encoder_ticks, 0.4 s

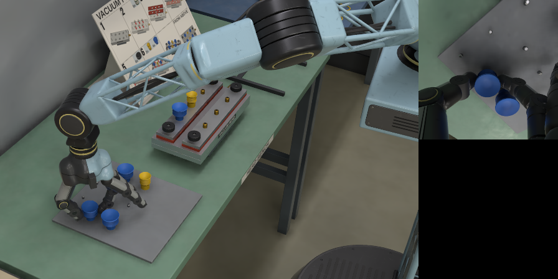R joints -60 74 -44 71 53 57 144, 710 490 30, -2 -2 -100, -72 -70 3, 30, tips 0 -29 175, 30 108 170, 0 24 177, -30 115 165. Torso joints 663. Base. Camera 105 1472 1144, 25 -75 -62, -93 -35 5
1365,2895,1550,2854,2652,2692,3684,30,0,-29,175,30,108,170,0,24,177,-30,115,165,663,0,0,2048

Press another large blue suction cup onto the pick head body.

1363,2887,1548,2858,2649,2696,3684,13,0,-21,173,30,110,169,0,13,174,-30,102,173,663,0,0,2048
